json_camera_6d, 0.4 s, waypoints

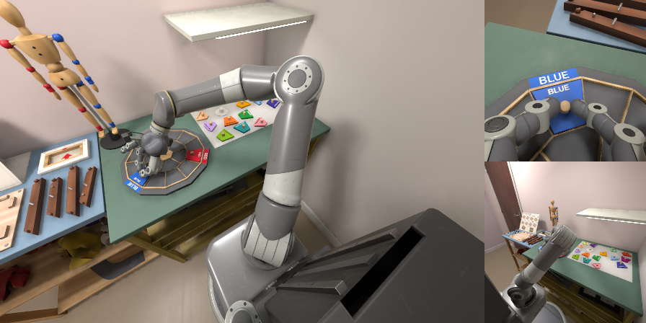R -382 32 617, -53 78 33, -65 -63 43, 11, tips 0 -18 176, 30 114 166, 0 16 178, -30 109 168. Base. Camera 556, 0 -61 -79
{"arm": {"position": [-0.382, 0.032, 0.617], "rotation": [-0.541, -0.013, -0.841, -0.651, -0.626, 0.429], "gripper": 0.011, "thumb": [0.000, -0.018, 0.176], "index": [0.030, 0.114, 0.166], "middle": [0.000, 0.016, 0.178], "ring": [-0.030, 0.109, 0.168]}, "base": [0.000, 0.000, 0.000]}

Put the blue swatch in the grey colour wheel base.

{"arm": {"position": [-0.382, 0.029, 0.614], "rotation": [-0.541, -0.013, -0.841, -0.651, -0.626, 0.429], "gripper": 0.022, "thumb": [0.000, -0.024, 0.176], "index": [0.030, 0.115, 0.166], "middle": [0.000, 0.022, 0.179], "ring": [-0.030, 0.109, 0.168]}, "base": [0.000, 0.000, 0.000]}
